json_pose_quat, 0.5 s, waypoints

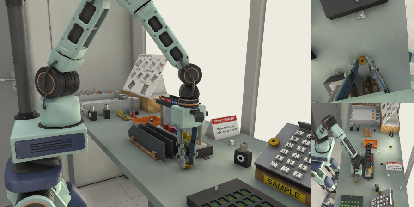R 390 -253 32, 0 0 -100, -100 -8 0, 29. Base. Camera -27 -887 383, 42 88 -21, 90 -43 0
{"arm": {"position": [0.390, -0.253, 0.032], "rotation": [0.000, 0.735, -0.678, 0.001], "gripper": 0.029}, "base": [0.000, 0.000, 0.000]}

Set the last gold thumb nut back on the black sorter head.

{"arm": {"position": [0.391, -0.252, 0.049], "rotation": [0.001, 0.735, -0.678, 0.002], "gripper": 0.000}}
